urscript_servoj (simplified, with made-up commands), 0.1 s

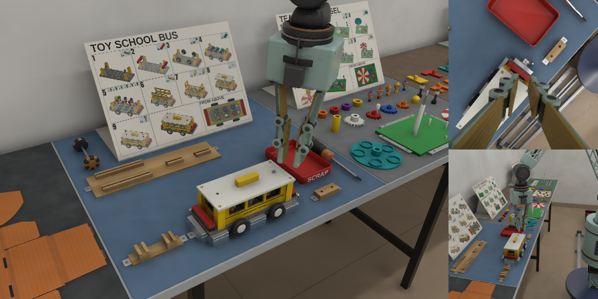R joints 57 26 117 0 37 90, 379 -544 129, 1 0 -100, -54 84 -1, 21. Torso joints 22. Base. Camera 860 -19 579, -44 -72 -54, -86 51 2
servoj([1.0022, 0.4510, 2.0424, 0.0061, 0.6400, 1.5652])
rq_move(225)
set_torso([0.022])
set_base([0.000, 0.000, 0.0000])

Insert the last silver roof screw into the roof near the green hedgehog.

servoj([1.0103, 0.4452, 2.0540, 0.0028, 0.6376, 1.2156])
set_base([0.000, 0.000, 0.0002])
